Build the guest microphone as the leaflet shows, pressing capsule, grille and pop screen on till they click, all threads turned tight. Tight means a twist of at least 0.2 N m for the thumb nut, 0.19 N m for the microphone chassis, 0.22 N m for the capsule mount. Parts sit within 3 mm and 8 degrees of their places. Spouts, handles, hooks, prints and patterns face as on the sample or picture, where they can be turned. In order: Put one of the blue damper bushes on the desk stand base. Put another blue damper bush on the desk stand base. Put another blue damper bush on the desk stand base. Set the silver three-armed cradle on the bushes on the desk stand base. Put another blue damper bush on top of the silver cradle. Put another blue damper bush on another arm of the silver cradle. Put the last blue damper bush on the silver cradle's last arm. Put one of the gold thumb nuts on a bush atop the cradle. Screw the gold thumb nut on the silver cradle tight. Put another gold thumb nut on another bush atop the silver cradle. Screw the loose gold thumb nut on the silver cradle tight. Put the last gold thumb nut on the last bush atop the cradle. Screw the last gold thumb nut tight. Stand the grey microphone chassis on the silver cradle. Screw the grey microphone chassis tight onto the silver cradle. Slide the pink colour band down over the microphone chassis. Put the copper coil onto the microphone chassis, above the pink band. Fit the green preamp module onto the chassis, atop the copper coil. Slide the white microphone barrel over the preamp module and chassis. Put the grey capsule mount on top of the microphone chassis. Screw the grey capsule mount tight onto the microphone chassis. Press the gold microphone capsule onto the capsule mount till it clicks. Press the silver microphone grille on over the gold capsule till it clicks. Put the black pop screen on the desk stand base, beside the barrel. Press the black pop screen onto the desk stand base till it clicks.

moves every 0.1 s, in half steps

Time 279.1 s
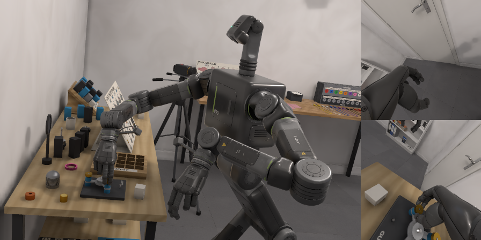C515 R457655576499600500498500400018t514530624i525564625m506562625r490541557l479541551e473603676 L521638506500600500552500586045t515483624i524423626m507424626r490460566l478461560e600594485

R502498500500582500500t503515496i498492498m500495498
R502498500500586500500t503517495i498490497m500494497r500501499
R502498500500594500500t504518494m500493497r500502499
R500498500500602500500t504520494i498489497m500492497
R500498498500608500500t505519494
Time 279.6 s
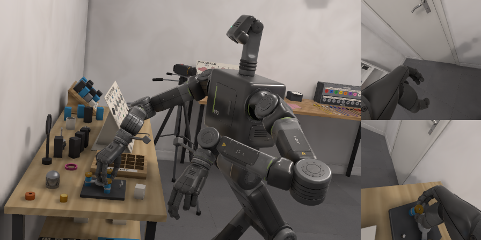C515 R458655577500600500427500431018t514530624i524563626m506563625r490543556l478542551e478612673 L521638506500600500552500586045t515483624i524423626m507424626r490460566l478461560e600594485

R500498498500610500500e522538412
R500498500502608500500
R500498500502588500500
R500498500502566500500
R500498500502536498500
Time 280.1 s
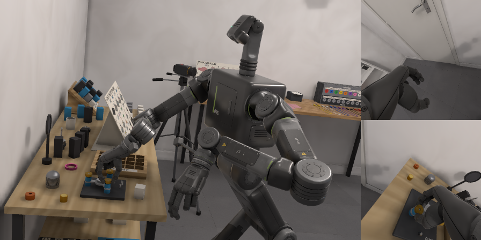C515 R458655576499600499400499502018t514530624i524563626m506562625r490543556l478542551e484619654 L521638506500600500552500586045t515483624i524423626m507424626r490460566l478461560e600594485

R500498500502514498500
hold
hold
R500498500502494500500t504515496i498492498m500495498
R500498500502486500500t501505499i499497499m500498499
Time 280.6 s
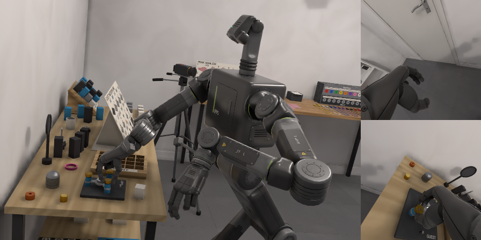C515 R458655576499600500401499511018t514530624i524563626m506563625r490543556l478542551e484620652 L521638506500600500552500586045t515483624i524423626m507424626r490460566l478461560e600594485

R500498500500472498500t500499500i500501500m500501500e487488524
R500498500500454498500t500499500i500501500
R500498500500428498500t500499500i500502500m500502500
R500500502502408498500t500499500i500503500m500502500
R499498504500400500500t500496500i500506500m500504500r500499501l500499501e475462581
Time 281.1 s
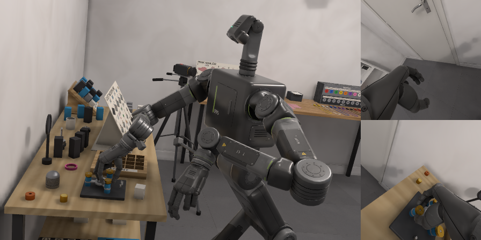C515 R458655576500600500408500462024t514527625i524566626m506565625r490543556l478542551e480616665 L521638505500600500552500586045t515483624i524423626m507424626r490460566l478461560e600594485

R499498506500400500500t501496500i500504500r500499502
R499498506500402500500r500498506l501498505
R499500504500404498500t501500500r500499504l501499504
R500500502500412498500r500497504l501498504
R498498502498420498500r500498503l501499503
